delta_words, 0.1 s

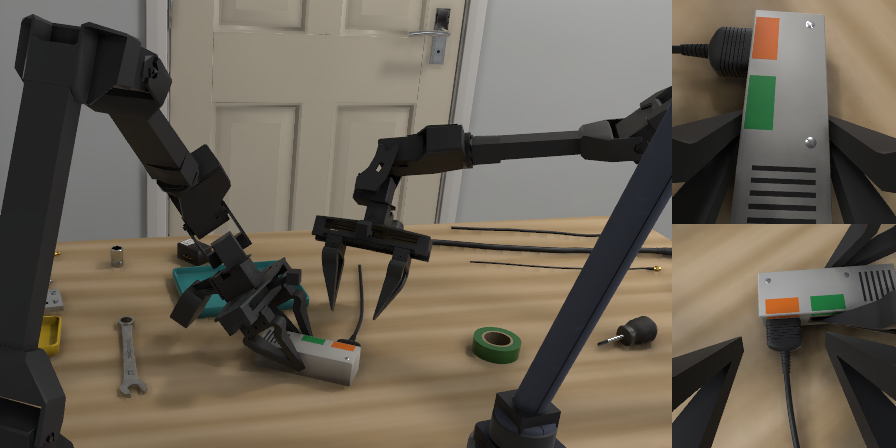R 64 471 903, -17 79 -59, -96 0 28, 52. L -1 519 860, 61 77 -18, -28 -1 -96, 41. Camera 535, 3 37 93, 100 -8 0

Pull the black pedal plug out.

R down 1 tipaway 0 L right 0 close 10
